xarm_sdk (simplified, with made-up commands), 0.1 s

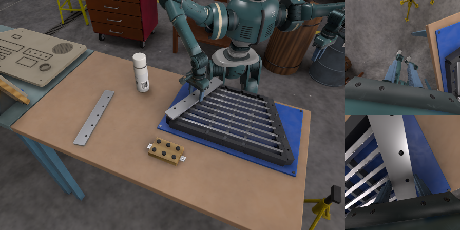R 367 -382 93, 0 0 -100, -84 -54 0, 56. L 325 246 209, 0 0 -100, 38 -92 -1, 28. Base. Camera 1193 -654 936, -65 12 -75, 18 98 0
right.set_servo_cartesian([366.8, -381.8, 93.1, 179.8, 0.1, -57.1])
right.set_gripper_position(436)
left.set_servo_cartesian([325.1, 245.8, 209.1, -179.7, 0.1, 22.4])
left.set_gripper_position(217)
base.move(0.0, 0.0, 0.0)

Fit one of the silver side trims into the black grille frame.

right.set_servo_cartesian([366.7, -382.3, 91.5, 179.8, 0.1, -57.0])
right.set_gripper_position(359)
left.set_servo_cartesian([324.9, 245.9, 209.1, -179.7, 0.1, 22.4])
base.move(0.1, -0.1, 0.0)
